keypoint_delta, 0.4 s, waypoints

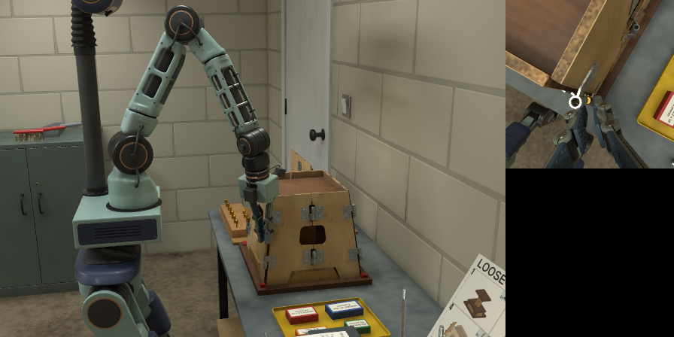R 23 572 1472, 9 98 15, 81 1 -58, 11. Base. Camera 742, 0 25 97, 100 2 0

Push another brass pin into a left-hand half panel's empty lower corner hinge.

R499511499509501494492500506 B500500500
